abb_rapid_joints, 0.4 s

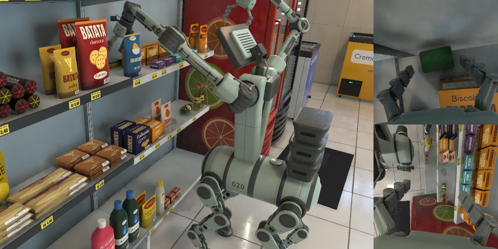R joints 21 130 35 100 -29 103 -42, 304 -266 1193, 32 23 -92, 94 -22 28, 116. L joints 128 15 -116 49 -68 81 34, 756 143 1053, 45 3 -89, 7 -100 0, 112. Torso joints 221. Camera -280 1425 1390, 40 -83 -39, -89 -45 5
T_ROB_R: MoveAbsJ [21.2,130.3,34.6,99.9,-29.1,102.7,-42.2], vmax, fine, tool0;
T_ROB_R: g_MoveTo 116.0;
T_ROB_L: MoveAbsJ [127.6,15.0,-115.7,49.4,-68.4,80.9,33.6], vmax, fine, tool0;
T_ROB_L: g_MoveTo 112.0;
Set_torso [220.7];

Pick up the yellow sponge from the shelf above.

T_ROB_L: MoveAbsJ [125.4,16.1,-116.5,52.4,-70.0,77.2,35.9], vmax, fine, tool0;
